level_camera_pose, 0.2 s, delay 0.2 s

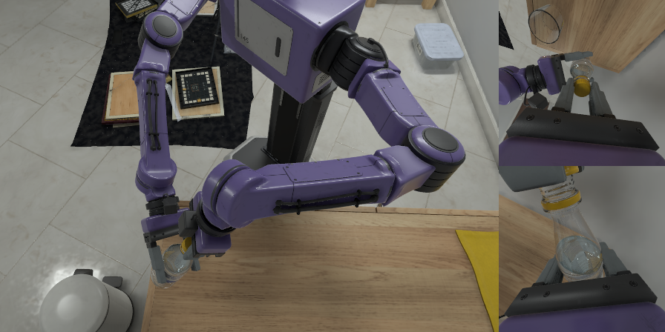R -135 710 143, 26 38 -89, -82 -40 -41, 65. L -95 602 169, -41 91 -8, 15 -2 -99, 30. Camera 860, 2 87 49, 100 -2 0
R466677286526538411418460459065 L476650292459591492515498401030

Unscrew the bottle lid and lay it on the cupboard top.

R466677286526537411418459459059 L476650293459591492515498401025
